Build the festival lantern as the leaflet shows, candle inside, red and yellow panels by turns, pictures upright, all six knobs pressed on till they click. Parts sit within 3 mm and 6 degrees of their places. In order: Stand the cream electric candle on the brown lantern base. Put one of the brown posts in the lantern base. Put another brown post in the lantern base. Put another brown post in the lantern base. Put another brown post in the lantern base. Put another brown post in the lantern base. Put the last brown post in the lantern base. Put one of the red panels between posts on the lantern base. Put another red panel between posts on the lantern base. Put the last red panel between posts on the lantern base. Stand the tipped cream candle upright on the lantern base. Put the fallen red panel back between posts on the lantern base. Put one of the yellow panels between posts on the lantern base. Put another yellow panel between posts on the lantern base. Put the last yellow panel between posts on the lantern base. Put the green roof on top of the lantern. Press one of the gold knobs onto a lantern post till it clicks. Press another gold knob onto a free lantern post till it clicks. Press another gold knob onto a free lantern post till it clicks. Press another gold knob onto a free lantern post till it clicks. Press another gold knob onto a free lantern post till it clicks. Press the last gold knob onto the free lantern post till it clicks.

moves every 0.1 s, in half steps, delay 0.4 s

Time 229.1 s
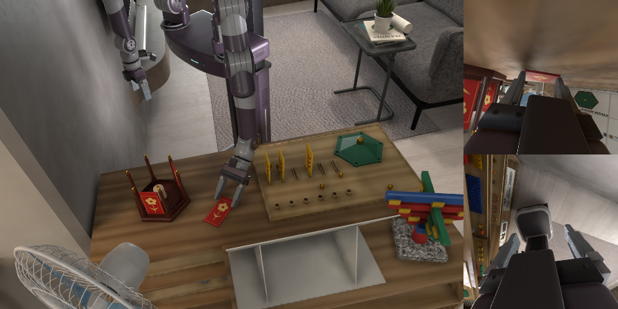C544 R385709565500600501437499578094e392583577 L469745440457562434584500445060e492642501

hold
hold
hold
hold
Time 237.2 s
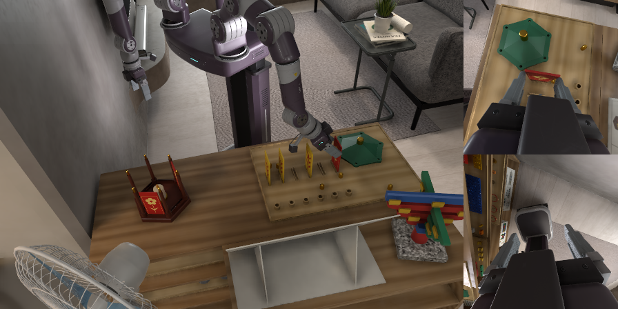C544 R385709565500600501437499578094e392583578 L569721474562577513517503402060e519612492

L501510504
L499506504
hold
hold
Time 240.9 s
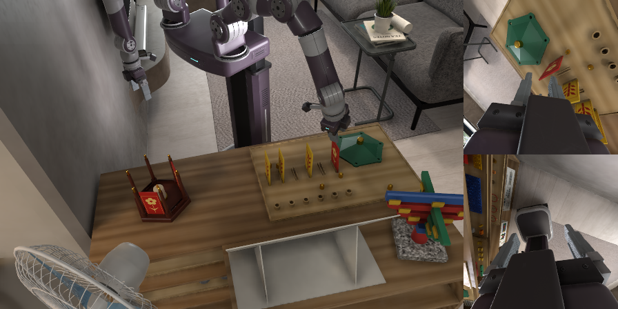C544 R385709565500600501437499578094e392583578 L570707476523594526438535430036e529597495

L502506502491532519500
L502504500487532516500
L504504501486532514500
L504504501484534512500
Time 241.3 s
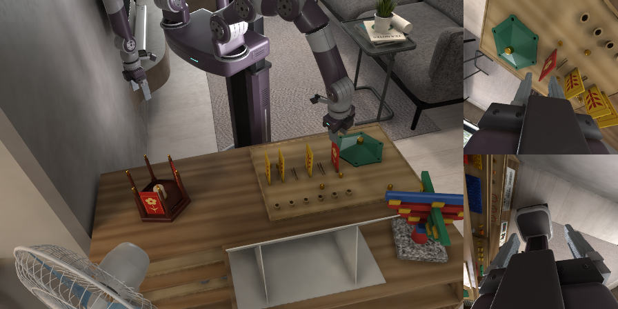C544 R385709565500600501437499578094e392583578 L570709475510598519417519448036e534597498

L504508501484532510500
L502522502487526508500
L502536502491518505500
L500540502496510501500
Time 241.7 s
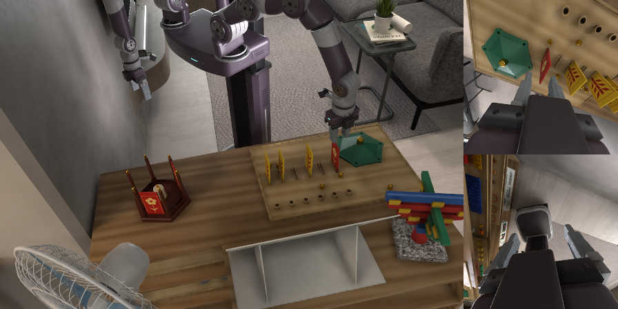C544 R385709565500600501437499578094e392583578 L571710475503600509406506466036e537597501

L499538504
L499522504
hold
L499500504
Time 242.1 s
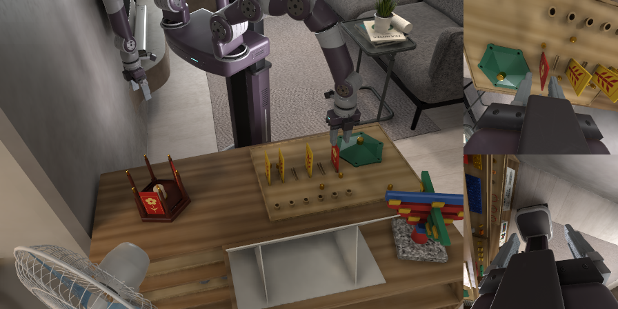C544 R385709565500600501437499578094e392583578 L571715474500600501402500482036e540600503

hold
L499500504498500500464
hold
hold
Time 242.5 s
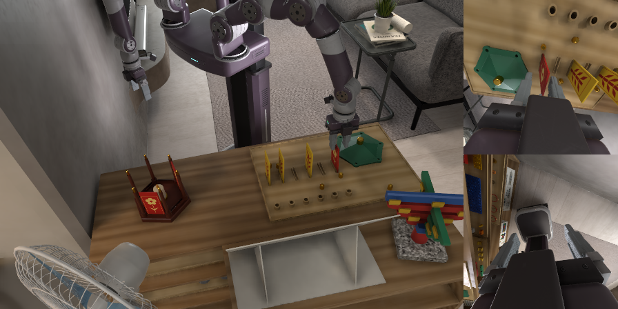C544 R385709565500600501437499578094e392583578 L571719474500600500401500483036e541603502

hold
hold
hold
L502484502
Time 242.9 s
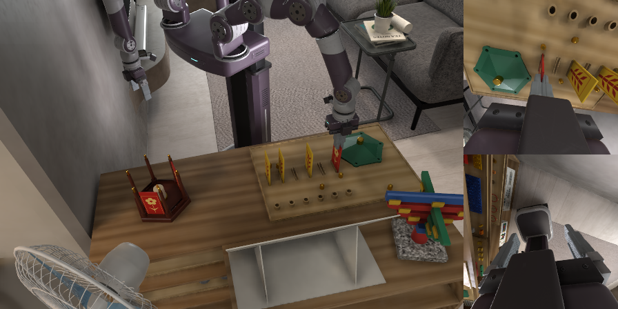C544 R385709565500600501437499578094e392583578 L571719474500600500401500483003e541603502

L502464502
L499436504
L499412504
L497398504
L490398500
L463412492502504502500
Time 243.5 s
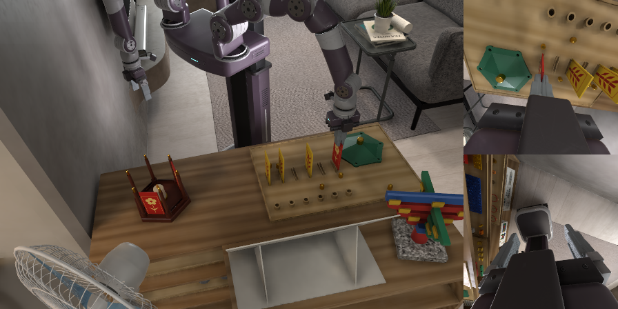C544 R385709565500600501437499578094e392583578 L571712474500600499401500483003e539597504

L432432483502510502500
L409454477502512502500
L399470475500512502500
L396480477500514502500
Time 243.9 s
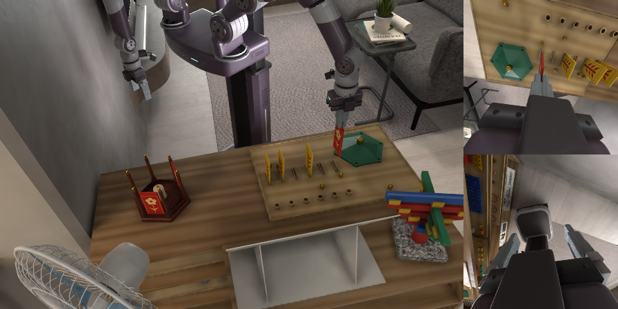C544 R385709565500600501437499578094e392583578 L567691473500600499401500484003e531582508

L396482479500514502500
L394488481500514502500
L392490480500514502500
L391492482500514502500
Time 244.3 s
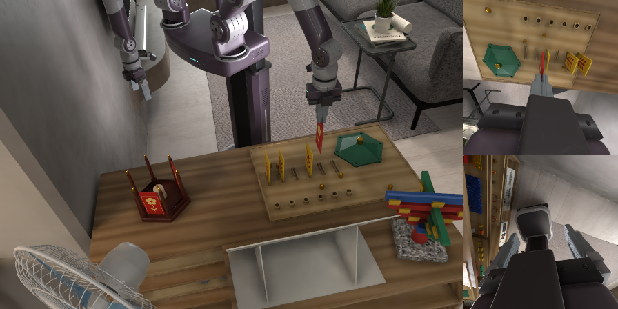C544 R385710565500600501437499578094e392583578 L547683467501600500400501493003e517573508

L393494484500514502500
L393494486500514502500
L393492486499514504500
L392492488499514504500
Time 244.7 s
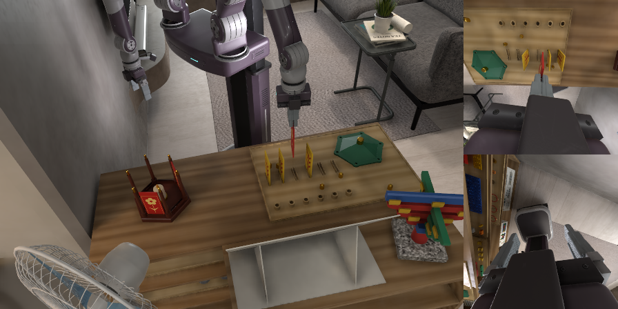C544 R385710565500600501437499578094e392583578 L524680462501600500400501504003e504569507

L392494490500514502500
L392494492500514502500
L391494494500514502500
L389494496500514502500
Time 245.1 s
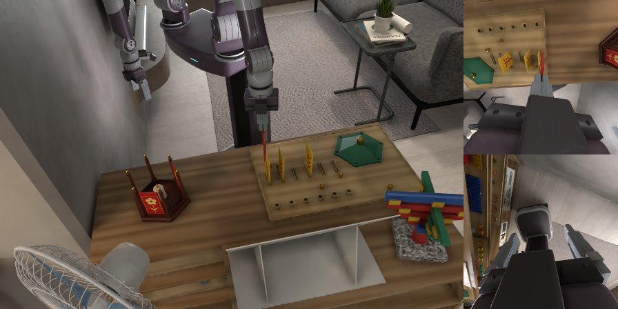C544 R385709565500600501437499578094e392583578 L501679459501600500401501514003e493567506

L389494496500514502500
L391492498500514502500
L391492500502514502500
L390494502502514502500
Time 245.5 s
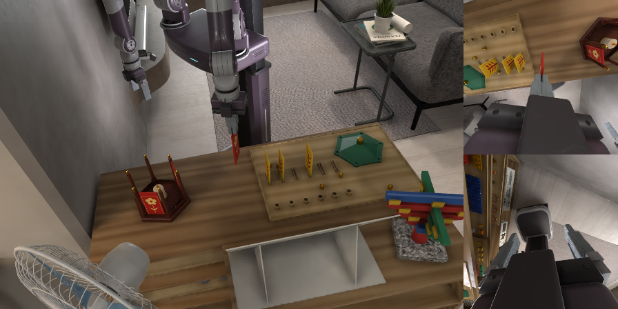C544 R385709565500600501437499578094e392583578 L477677457501600500403501524003e481566506

L388494504500514502500
L390494506499514504500
L390494506499514504500
L389494508500514502500
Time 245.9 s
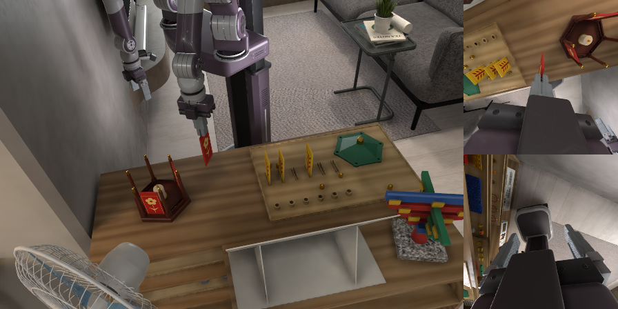C544 R385709565500600501437499578094e392583578 L454676456501600501406501534003e470568505

L391494510500514502500
L391496512500514502500
L394496513500512502500
L413496514500510502500
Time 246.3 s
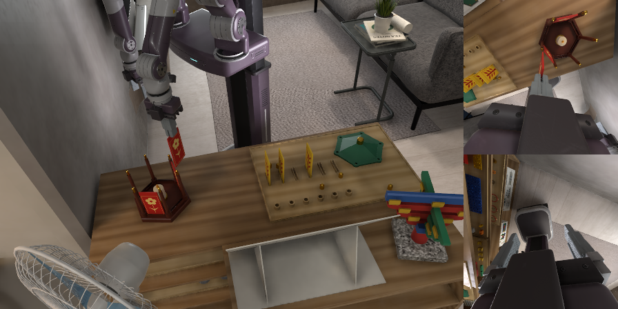C544 R385709565500600501437499578094e392583578 L433674456501600500410500543003e461570505

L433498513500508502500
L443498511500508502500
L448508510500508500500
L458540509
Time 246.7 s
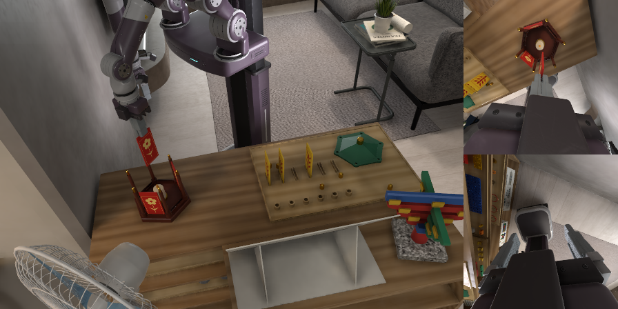C544 R385710565500600501437499578094e392583578 L409673459501600500415500552003e447577506

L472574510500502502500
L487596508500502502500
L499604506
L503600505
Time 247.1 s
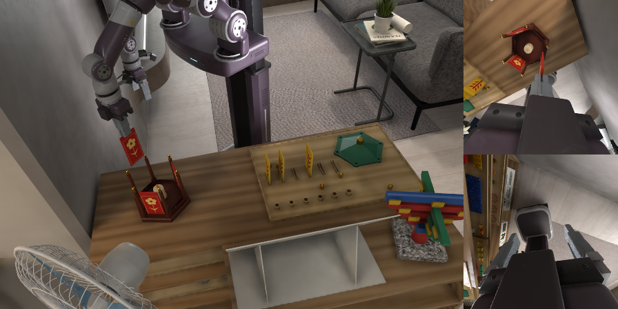C544 R385709565500600501437499578094e392583578 L397676460501600501417500556003e440583505

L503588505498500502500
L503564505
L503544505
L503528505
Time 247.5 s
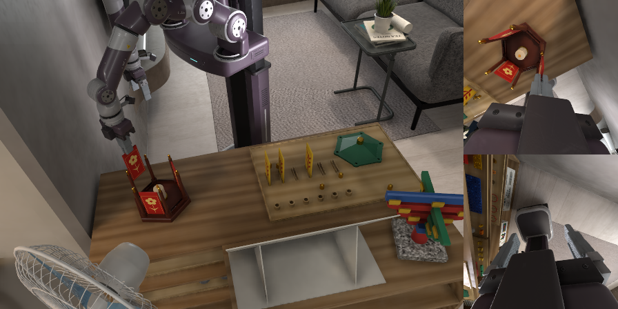C544 R385709565500600501437499578094e392583578 L395695460501600501418500557003e436592501

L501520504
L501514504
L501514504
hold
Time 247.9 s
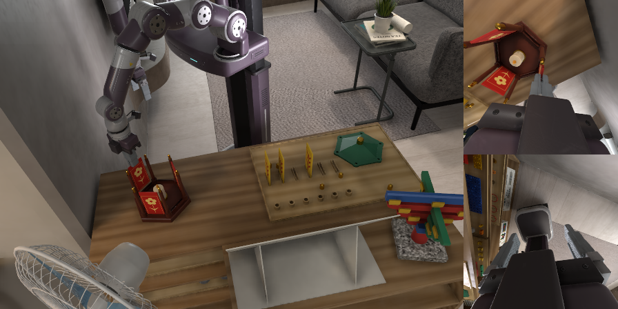C544 R385709565500600501437499578094e392583578 L395708460500600500418500557003e432601498

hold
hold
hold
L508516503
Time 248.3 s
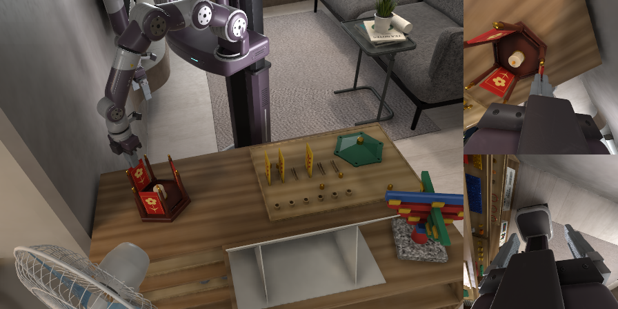C544 R385709566500600501437499578094e392583578 L395709460500600500418500557003e432602498

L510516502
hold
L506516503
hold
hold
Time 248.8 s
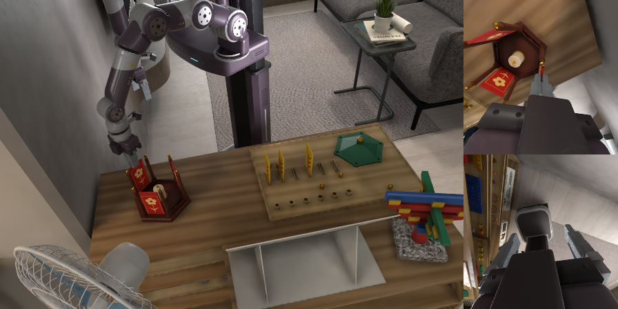C544 R385709566500600501437499578094e392583578 L396709460500600500418500557003e432602498

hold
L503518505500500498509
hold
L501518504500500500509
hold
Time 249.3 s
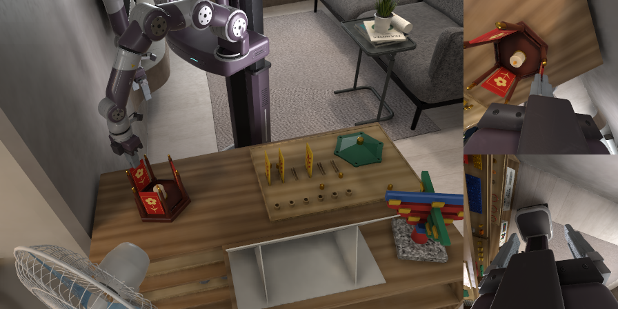C544 R385709566500600501437499578094e392583578 L396709460500600500418500557003e433602497

hold
hold
hold
hold
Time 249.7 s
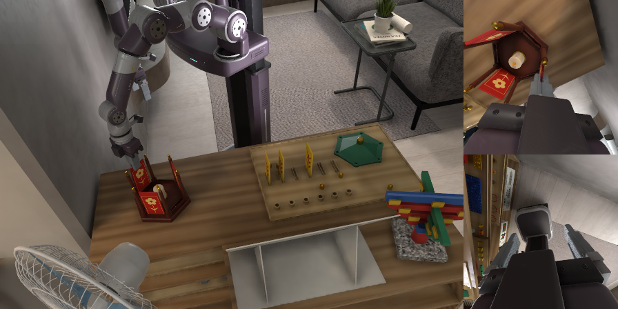C544 R385710565500600501437499578094e392583578 L396711460500600500418500557004e432603497

L501500504500500500490
hold
L503496505
L501490504
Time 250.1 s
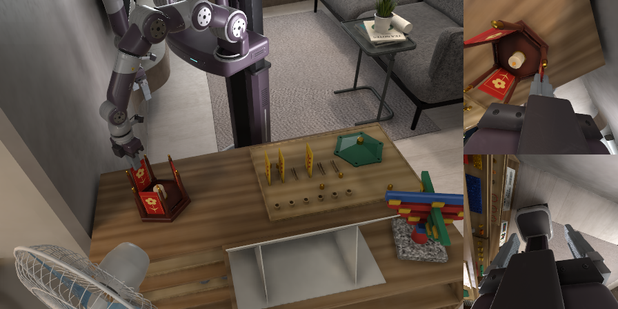C544 R385709565500600501437499578094e392583578 L396711460500600500418500557004e432603497

hold
L501496504
hold
hold
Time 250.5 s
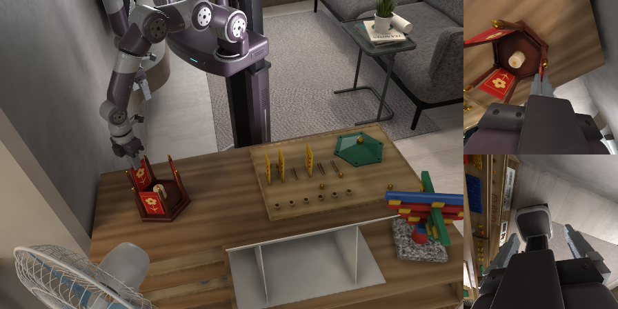C544 R385709565500600501437499578094e392583578 L397711460500600500418500557003e432603497

hold
L502500502503500496500
L500498502507500495500
L500498502507500495500
L502500502505500497500
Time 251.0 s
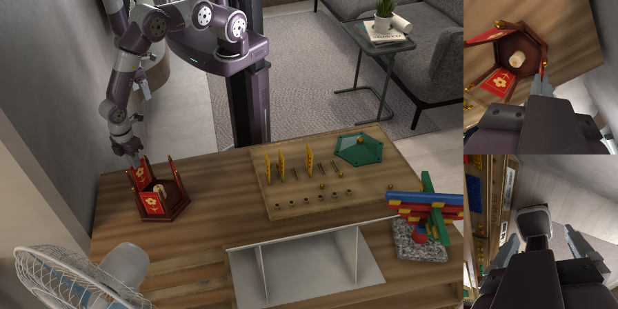C544 R385709565500600501437499578094e392583578 L397710460500600500418500557003e433602497

L502500502502500498500
L501500504
hold
hold
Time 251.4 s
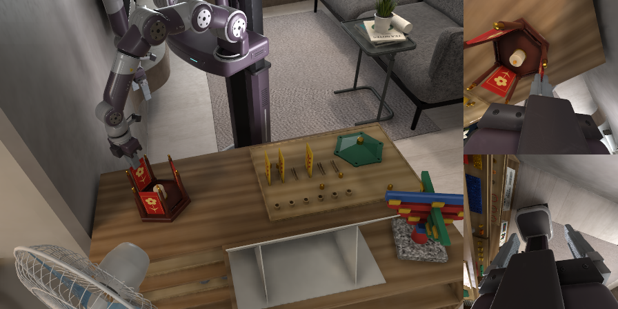C544 R385709565500600501437499578094e392583578 L396710460503600505418500557003e432605496

L501502506
L501506506
L501510506
L501512506
L501514504
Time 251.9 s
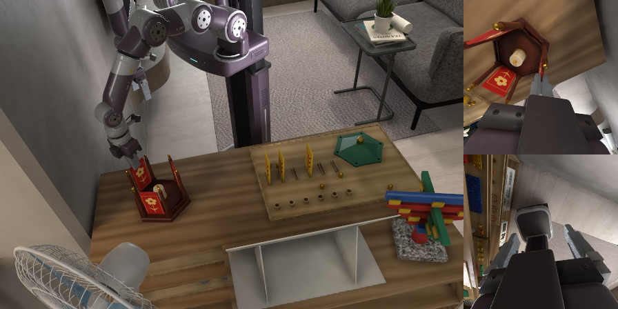C544 R385709565500600501437499578094e392583578 L396710460504600505418500557003e432605496

L501512504
L501508504
hold
hold
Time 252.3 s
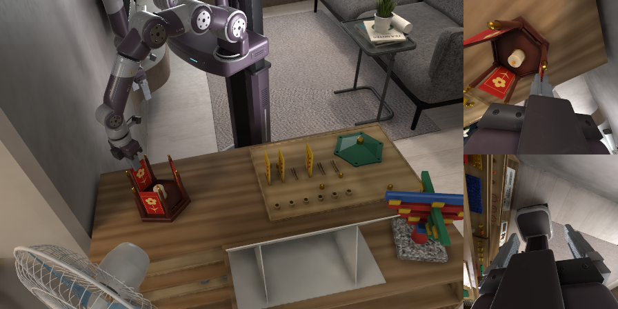C544 R385709565500600501437499578094e392583578 L396712460504600505418500557003e431606496

hold
L501506504
L501512504
L501510504
L501504504500500500514
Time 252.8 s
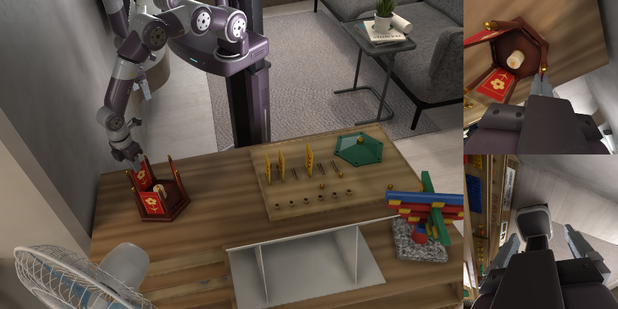C544 R385709565500600501437499578094e392583578 L396714460504600505418500557003e431608496

L503504505500500500507
hold
L501500504
hold
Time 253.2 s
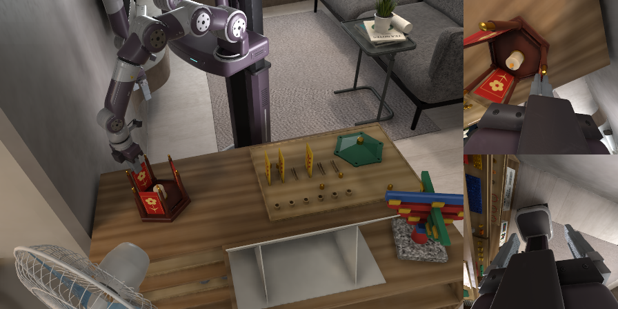C544 R385709565500600501437499578094e392583578 L396715460504600506418500557003e431609495

hold
hold
hold
hold
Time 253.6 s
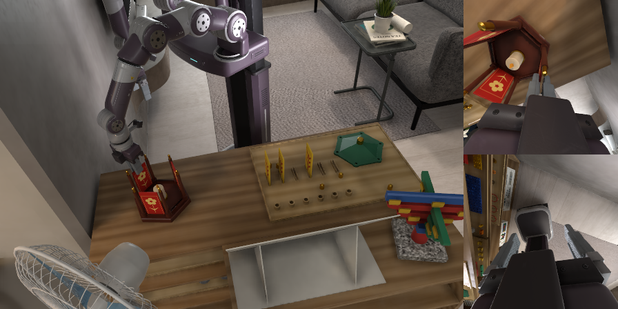C544 R385709565500600501437499578094e392583578 L396716460504600506418500557010e431610495

hold
hold
L501500504500500500526
hold
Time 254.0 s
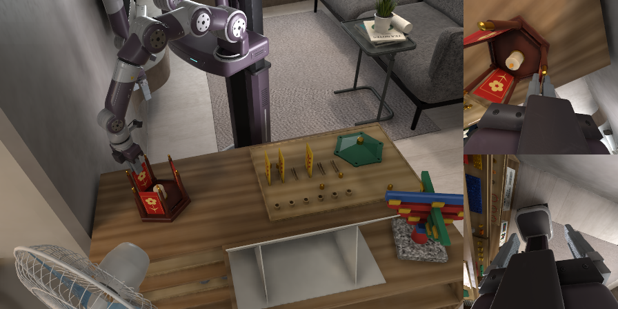C544 R385709565500600501437499578094e392583578 L396716460504600506418500557010e431610495

hold
hold
hold
hold
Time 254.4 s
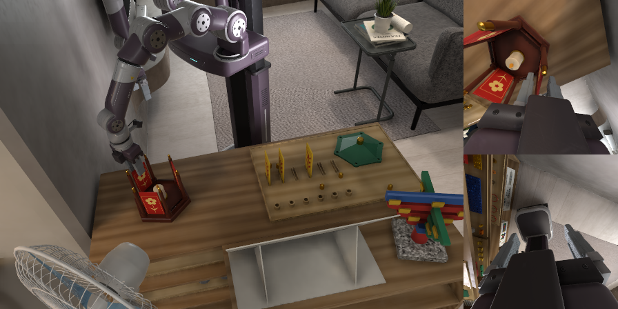C544 R385709565500600501437499578094e392583578 L396716460504600506418500557036e431610495

L501476504
L507450505
L530432505498498500500
L558428505498494500500
L586448508498492500500
L604478509500490500500
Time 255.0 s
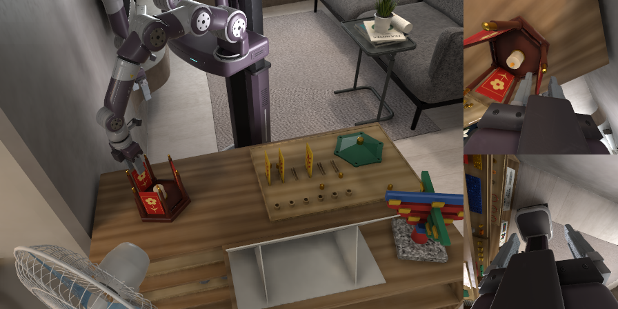C544 R385710565500600501437499578094e392583578 L396713460504600506418500557036e431608495

L612496508500488500500
L612504508498486500500
L612506508498484500500
L614506509498482500500
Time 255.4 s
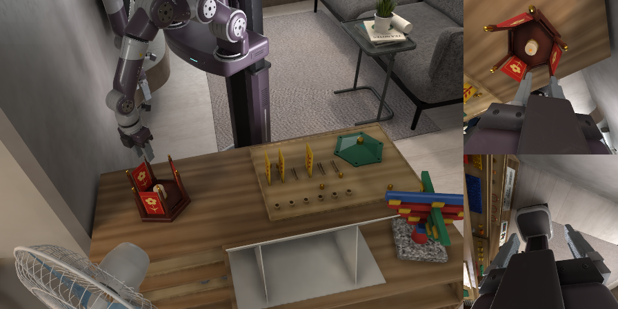C544 R385709565500600501437499578094e392583578 L410701461503600504415500553036e439593498

L614508509498480500500
L614508511498478498500
L614508511498476498500
L614508509498474500500
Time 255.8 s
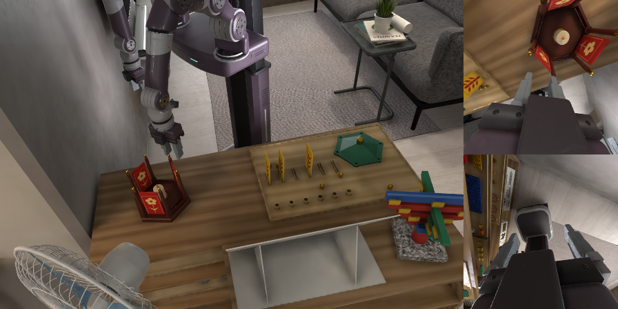C544 R385710565500600501437499578094e392583578 L435701461501600504410499544036e452585496

L614508509498472500500
L614508509498470498500
L612508508498470498500
L612510508498470498500
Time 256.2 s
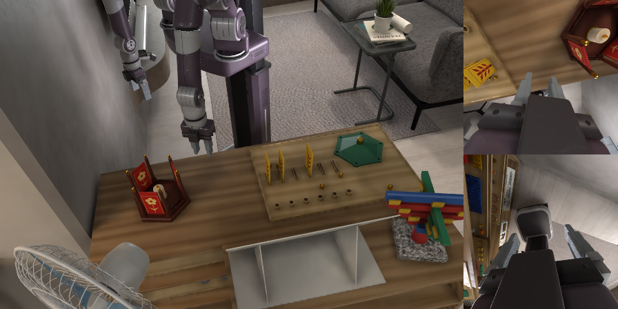C544 R385709565500600501437499578094e392583578 L459703462500600503404499528036e466582494

L614516509496470497500
L610524508496472497500
L598538506498476498500
L580552507498480498500
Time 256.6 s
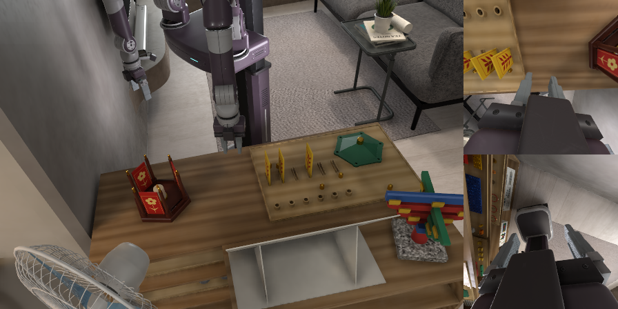C544 R385709565500600501437499578094e392583578 L486705463499600501400499503036e486582492

L548552506498488498500
L518542503
L503524505
L501510504
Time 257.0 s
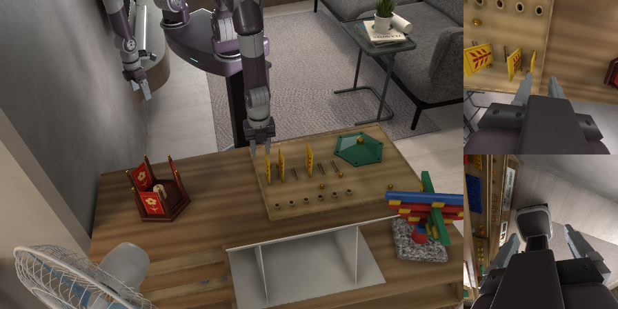C544 R385709565500600501437499578094e392583578 L507713464500600500401500485036e502589489

hold
L501500504
hold
L499500508
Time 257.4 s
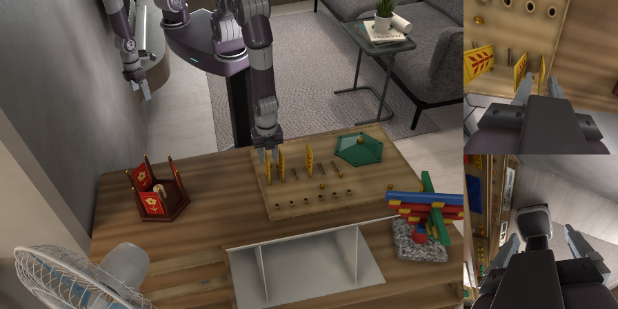C544 R385710565500600501437499578094e392583578 L509719464501600500401500483036e504594487

L496500512500500502500
L498498510500500502464
hold
hold
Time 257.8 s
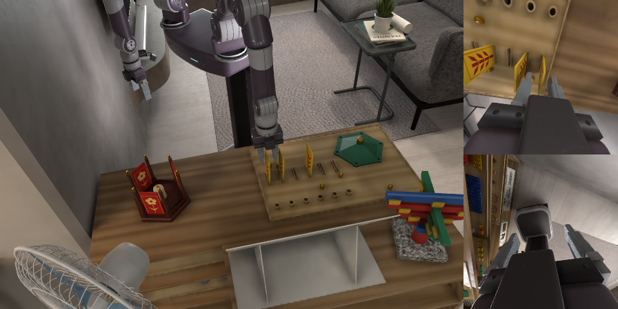C544 R385709565500600501437499578094e392583578 L509719464501600500401501483036e504594487

L500502502
hold
hold
hold
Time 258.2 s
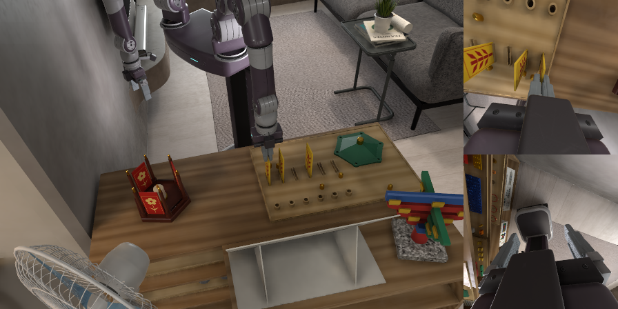C544 R385709565500600501437499578094e392583578 L509719465500600500401500483003e504593487

L500476502
L494452501500502500500
L469436493500508500500
L440436484500516500500
L417452474500524500500
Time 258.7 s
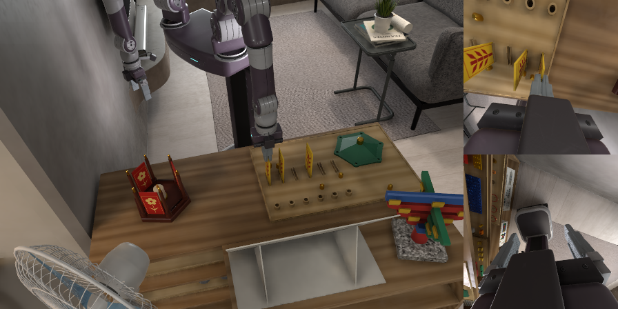C544 R385710565500600501437499578094e392583578 L509717465500600500401500483003e503592488

L406472468502528500500
L400488465502530502500
L398496467500530502500
L396500469500530502500
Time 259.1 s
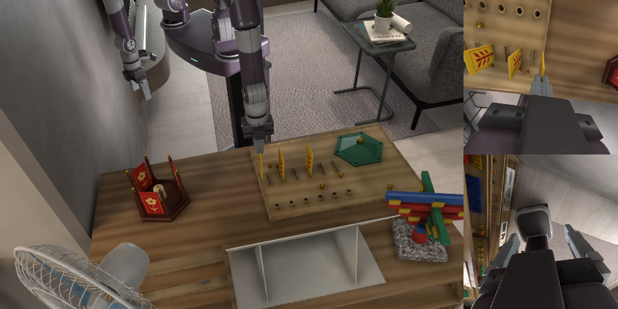C544 R385709566500600501437499578094e392583578 L497704461501600499400501494003e493582492

L396502469500530502500
L398504467500528502500
L398504467498528502500
L396504467498530502500
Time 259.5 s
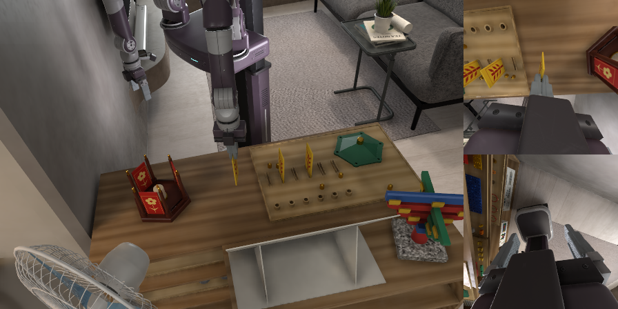C544 R385709565500600501437499578094e392583578 L478703454501600500401501514003e482582491

L396504467500530502500
L400504469500528502500
L406504470500526502500
L427504478500522502500
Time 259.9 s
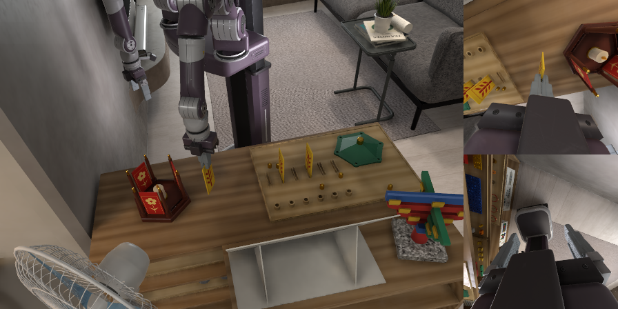C544 R385709565500600501437499578094e392583578 L453703445501600500407501537003e466588488

L449508488498516502500
L474512498
L493516503
L501514504
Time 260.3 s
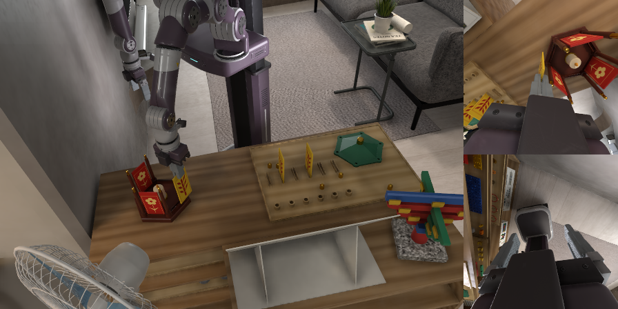C544 R385710565500600501437499578094e392583578 L435704439501600501415500553003e457594486

L501508504
hold
hold
L501500504
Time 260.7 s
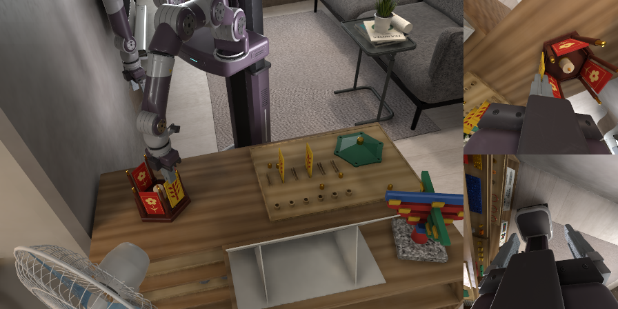C544 R385709565500600501437499578094e392583578 L430707438500600500418500557003e453599485

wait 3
L492504509
L486508514
L486510514500502500500
L490510513
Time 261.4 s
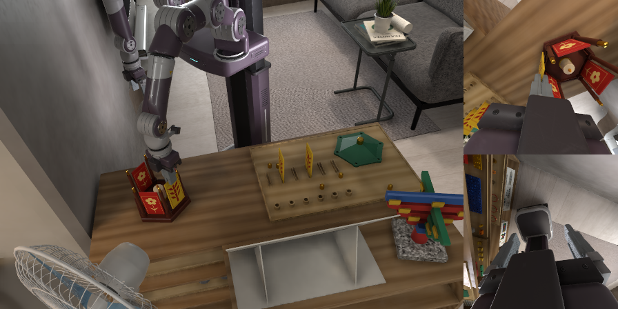C544 R385709565500600501437499578094e392583578 L430708437500600500418500557003e453599485

L494506509
L499502506
hold
hold
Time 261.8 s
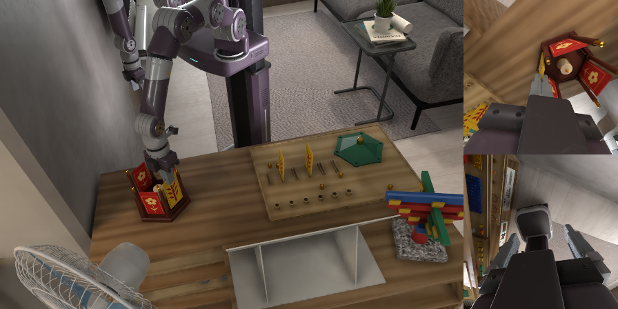C544 R385710565500600501437499578094e392583578 L428710439500600500418500557003e451601485

L501506504
L499514504
L499516504
L501514504
hold
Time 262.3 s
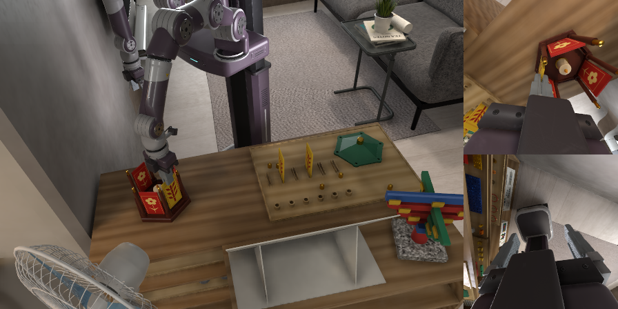C544 R385709565500600501437499578094e392583578 L427710440500600500418500557003e451602485

L501502504
hold
hold
L501506504
